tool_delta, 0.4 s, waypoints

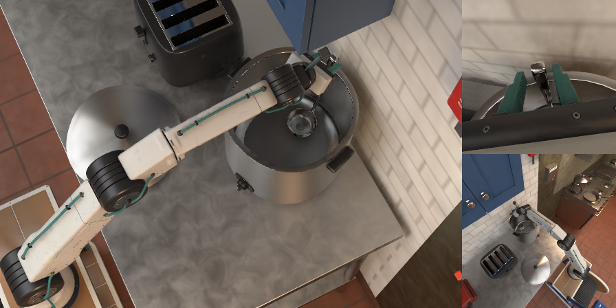R 207 1723 886, 55 61 57, 72 -1 -69, 38. Camera 2069, -2 94 35, 100 2 0

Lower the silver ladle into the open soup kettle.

R512500425500500500500
